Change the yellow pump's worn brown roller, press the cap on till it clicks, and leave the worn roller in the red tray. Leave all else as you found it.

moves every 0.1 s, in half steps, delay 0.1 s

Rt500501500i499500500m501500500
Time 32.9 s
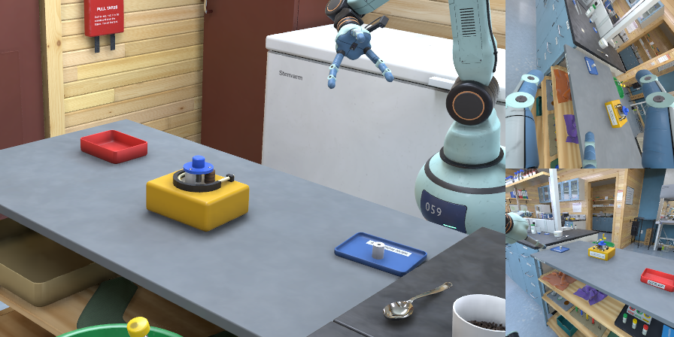C520 R572607731509537407408467478142t500418647i571541647m429541647e630539751

Rt500512500i490494500m510494500
R500498500
R500496500t500511499i491495499m509495499
Rt500507499i491495499m509495499
Rt500506500i490495500m510495500
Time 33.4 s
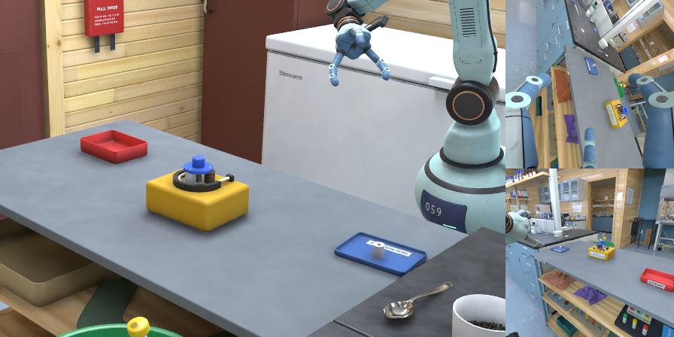C520 R572607731509537407408467478124t500430647i561535647m439535647e630539751

Rt500505500i490494500m510494500
Rt500506500i489494500m511494500
Rt500507500i490494500m510494500
R500502500t500508500i490494500m510494500
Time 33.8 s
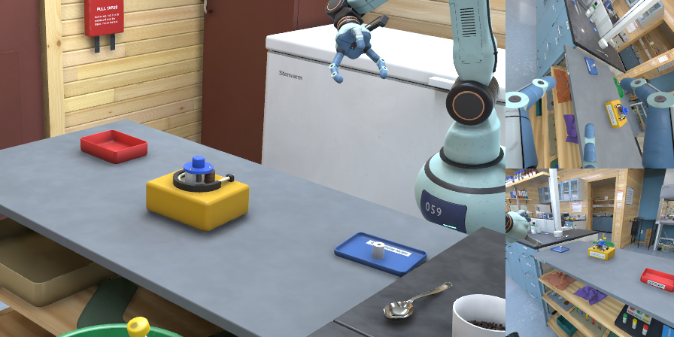C520 R572607731509537407408467478101t500438647i549529647m451529647e630539751

Rt500508500i490494500m510494500e495494503
Rt500508500i490494500m510494500
Rt500509500i490494500m510494500e491484507
Rt500510500i490494500m510494500e489478508
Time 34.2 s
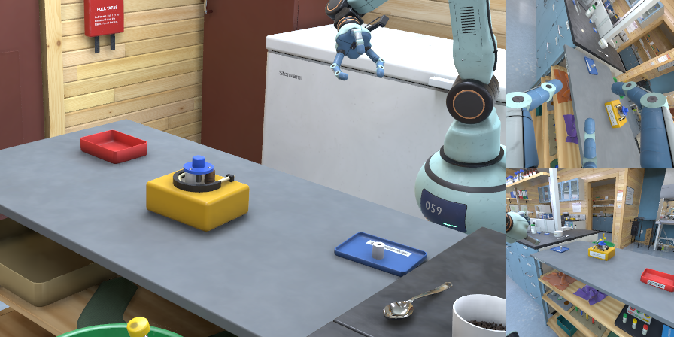C520 R572607731509537407408467478077t500447646i537522647m463522647e629538751

Rt500512500i490494500m510494500e486474510
Rt500512500i490494500m510494500e484474510
R500502500t500512500i496497500m504497500e482472511
Rt500512500i496498500m504498500e478470511
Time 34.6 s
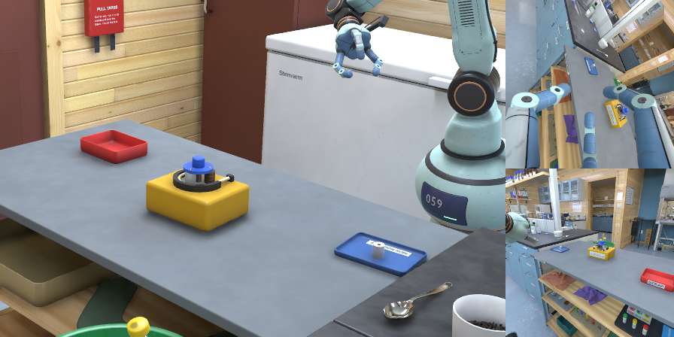C520 R572607731509536407408467478050t500461647i526515647m474515647e626533753

Rt500501500i497498499m503498499e476468513
R500502500t500507497i487493495m513493495e474466514
Rt500503500i499500500m501500500e472466514
Rt500510498i492495497m508495497e472466514
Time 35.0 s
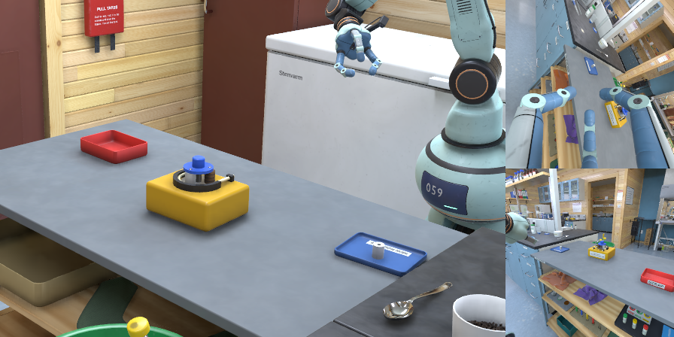C520 R572607731509536407408467478036t500469646i520512646m480512646e621526756

Rt500499501i506503502m494503502e469468516
R500502502t500501501e469468516
Re469468516
Re467468517
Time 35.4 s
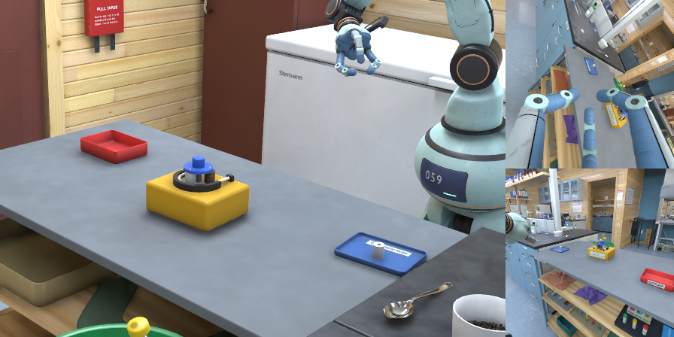C520 R572607731509536407408467478031t500474646i519511645m481511645e614519760

Re467468519
Re467470519
R500500500e471474518
Re478480515
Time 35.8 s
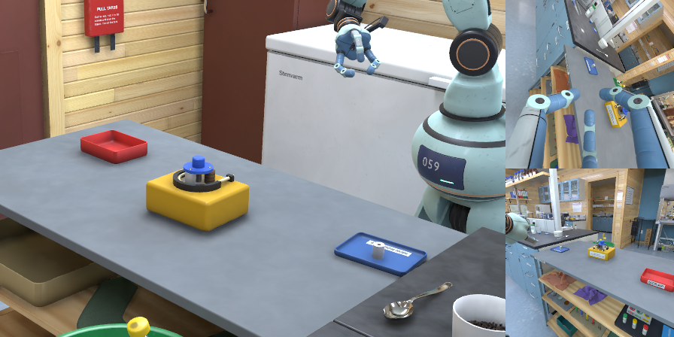C520 R572607731509536407408467479035t500475647i522512646m478512646e607512764

R500498500e484484510
Re491488507
hold
hold
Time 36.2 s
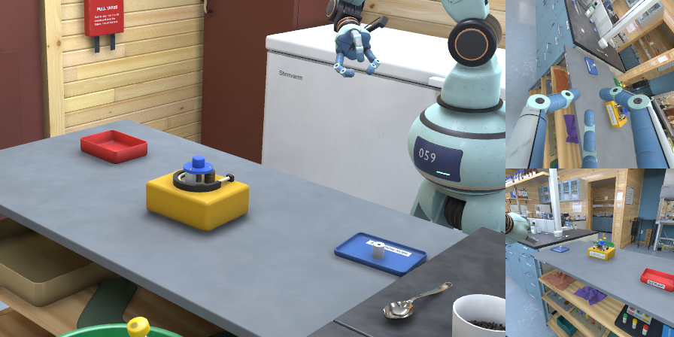C520 R572607731509536407408467478035t500475647i522513646m478512646e602509767

hold
hold
hold
hold
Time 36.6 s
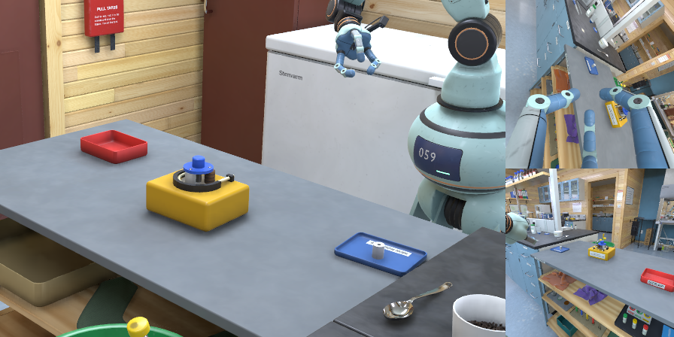C520 R572607731509536407408467478035t500475647i522513646m478512646e602509767

hold
B501498501
B505494503
B509488505
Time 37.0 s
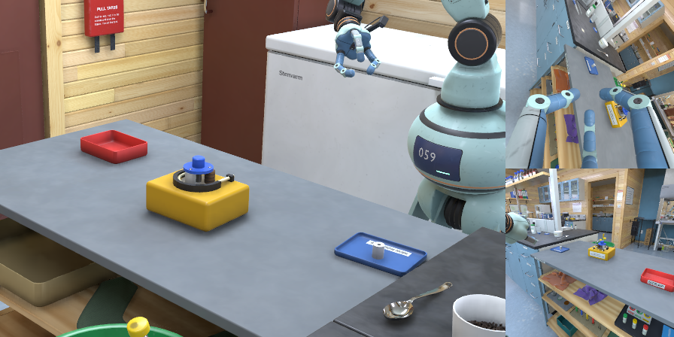C520 R572607731509537407408467478035t500475647i522513646m478512646e602509767

B513482507
B517477510
B521473512
B523470513
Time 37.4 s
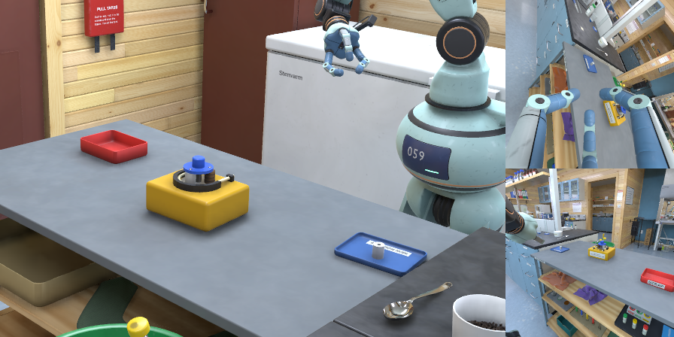C520 R564607731511537408409467476035t500475647i522513646m478512646e593509768

B525468514
B526466515
B527465515
B527465515
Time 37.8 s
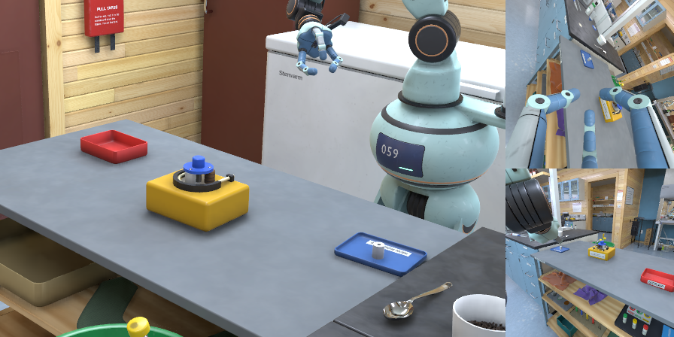C520 R547607732515537408410467472035t500475647i522513646m478512646e575509769

B525467515
B523469514
B521472512
B519476511
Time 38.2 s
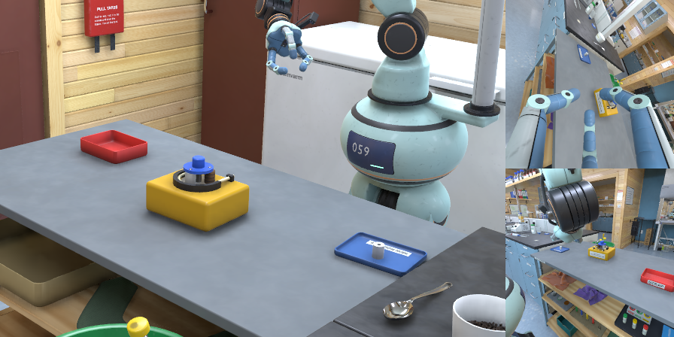C520 R530607731519536409411467468035t500475647i522513646m478512646e556509770

B515480509
B511485507
B507490504
hold
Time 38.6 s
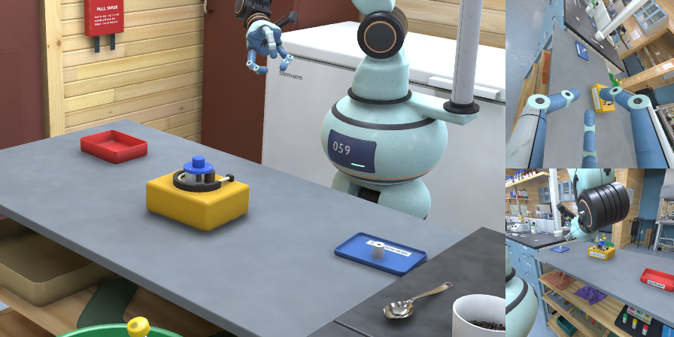C520 R519607730522536409412467466035t500475647i522513646m478512646e544509770

hold
hold
R496500487504500503500
R488502474509500507500
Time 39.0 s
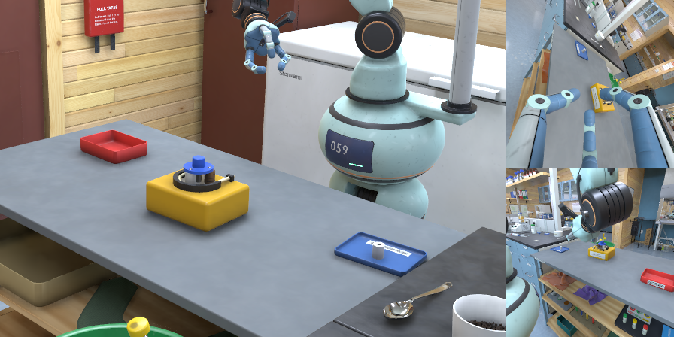C520 R519607730522537410412467465035t500475647i522513646m478512646e543509770

R480502457516498513500
R476502442522498517500
R474502433525498520500
R470502427527498522500
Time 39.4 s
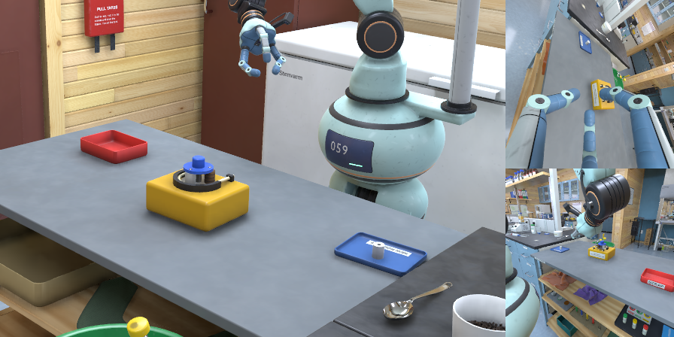C520 R514608722520548415416464460035t500475647i522512646m478513646e549506764

R470502427529500523500
R470502427529500523500
R469502425527498522500
R469504425527498522500
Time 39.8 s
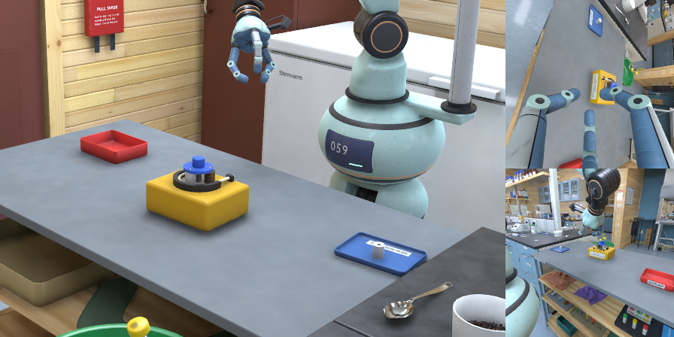C520 R508610706512568428423461450035t500475647i522512646m478513646e558503756

R471504425527500522500
R472504427527500522500
R471504425527498522500
R469504423527498522500
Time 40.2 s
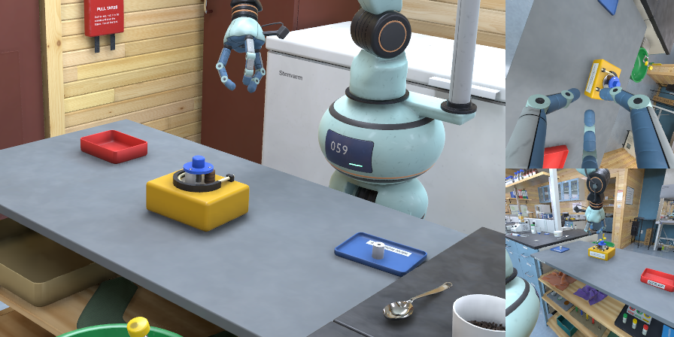C520 R501611690501583444430460440035t500475647i522512646m478513646e561502750

R468506416529498521500
R467510412530498517500
R463514408531498511500
R462518403532496505500
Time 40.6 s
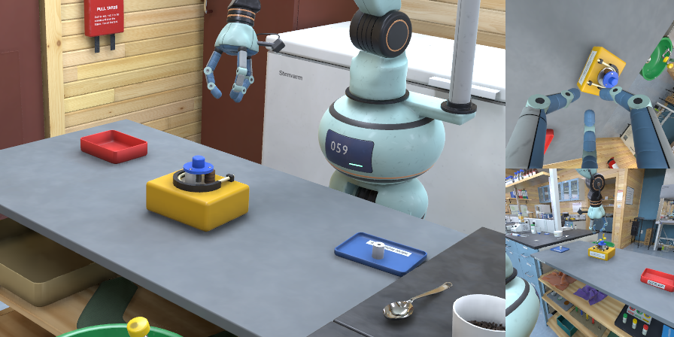C520 R493613673489593464437466430035t500475647i522512646m478513646e557506739

R460522405533496499500
R461524407531498493500
R464526418528500486500
R468528430523500483500
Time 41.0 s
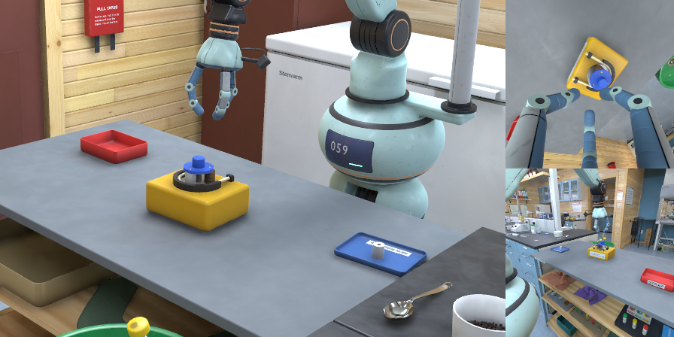C520 R485618653491599488439485422035t500475647i522513646m478513646e545521719

R480532457512500490500
R492530483505500497500
R498516498500500498500
R500504500
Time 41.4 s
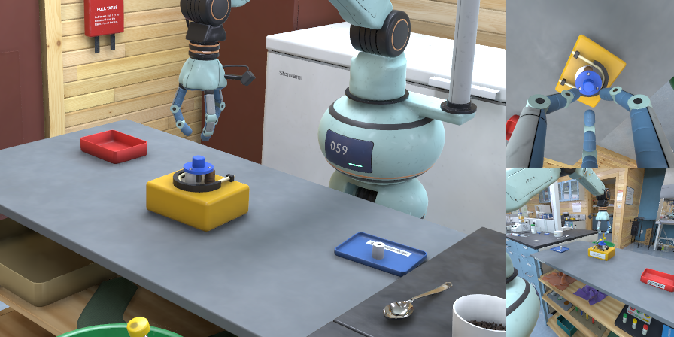C520 R480624643499600500439500421035t500475647i522513646m478513646e536539706

hold
hold
hold
R498518502
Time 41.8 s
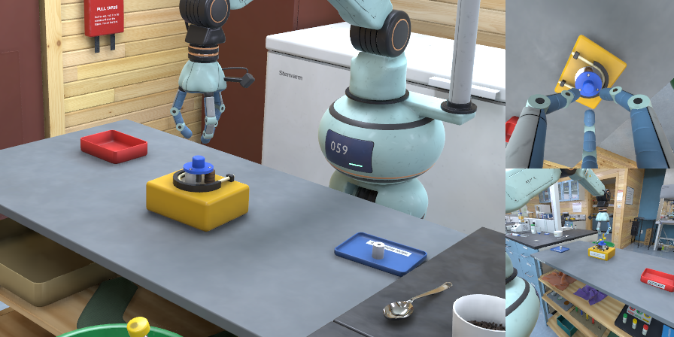C520 R480625643500600500439500421035t500475647i522513646m478513646e536539706

R496536501500498500500
R496542501
R498538502
R500534502
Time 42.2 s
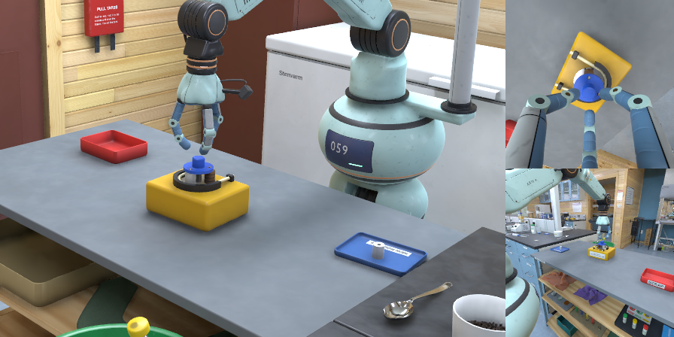C520 R480632643500600500439500421035t500475647i522513646m478513646e535542705

R500528502
R498522500
R500514500
R500508500
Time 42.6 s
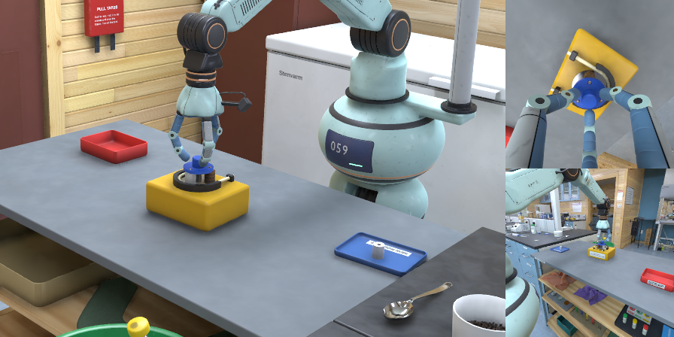C520 R479638644500600500439500421035t500475647i522513646m478513646e533544704

Rt500505500i496498500m504498500
R500502500i492495500m508495500
R500502500t500505500
Rt500505500i496498500m504498500
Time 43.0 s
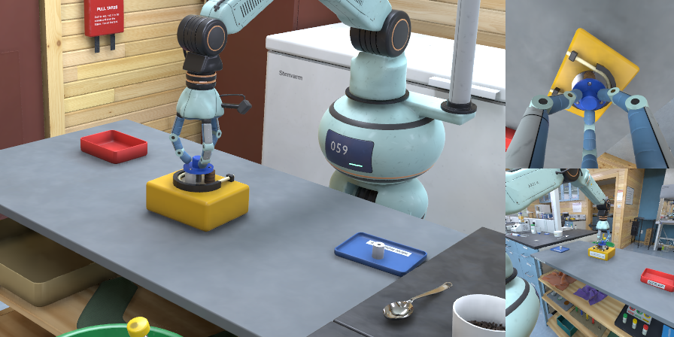C520 R479639644500600500439500421025t500479647i518510646m482510646e533544704

Rt500504499i496498498m504498498
Rt500512495i485492492m515492492
Rt500519490i477487485m524487485
Rt500518490m523487485
Rt500517491i479488487m521488487
Rt500516491i480488487m520488487
R500496498
R500492500i479488487
R500488500t500517491i479488486m522488486
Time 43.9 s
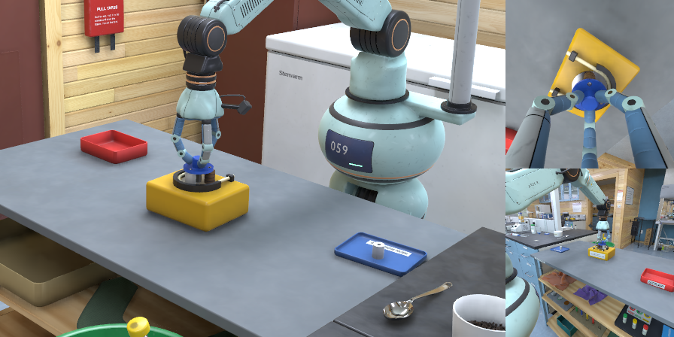C520 R479639644500600500439500421020t500482646i515509646m485509646e533545704

R500486500i478487485m522487485
R502492500t500518491i477487485m523487485
R500496500t500519490
R500496500m523486484
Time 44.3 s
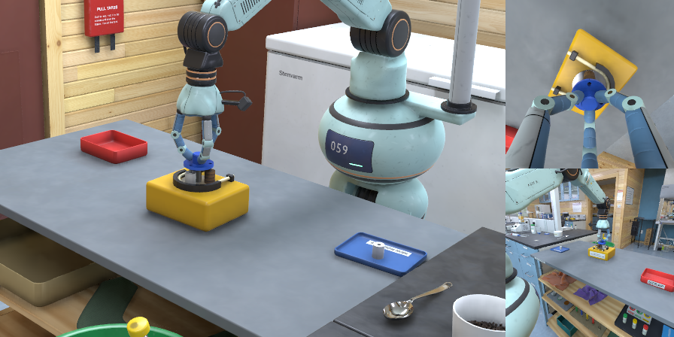C520 R479637644500600500439500421019t500482646i515509645m485509646e534544704

R500494500
R500494500
R500494500
R500494500
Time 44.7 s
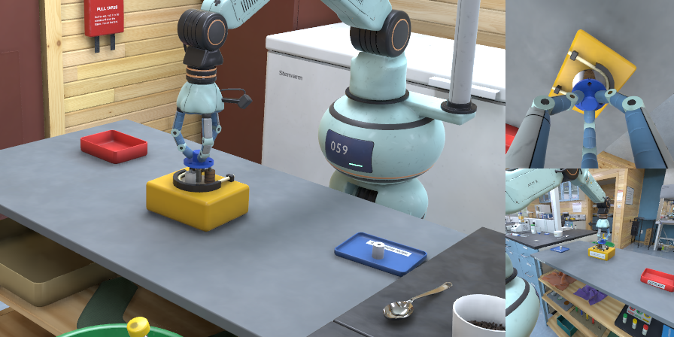C520 R479636644500600500439500421019t500482646i515509645m485508646e534543704

R500490500
R500482500
R500474500
R500472500
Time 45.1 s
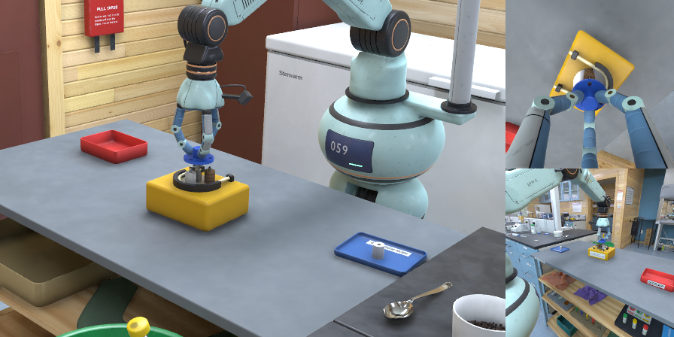C520 R479633644500600500439500421019t500482646i515509645m485508646e534542705

R500476500
R500484500
hold
hold
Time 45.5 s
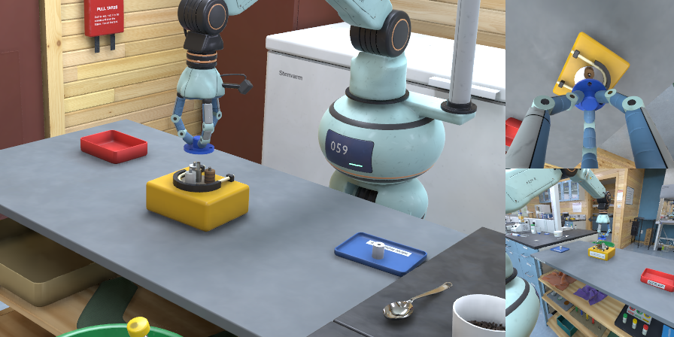C520 R479628644500600500439500421019t500482646i515509645m485508646e535541706

hold
hold
R510500514
R524502532i477486485m524487485
R541500553
